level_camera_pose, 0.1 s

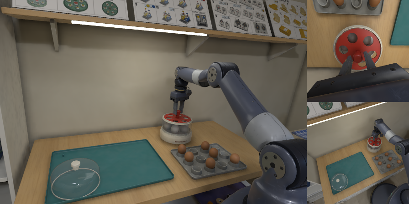R 168 373 1062, 0 100 0, -77 0 -64, 37. Base. Camera 540, 2 29 96, 100 -7 0
R542593515500600500423500436037 B500500500

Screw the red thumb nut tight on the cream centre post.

R542593515500600500463500407037
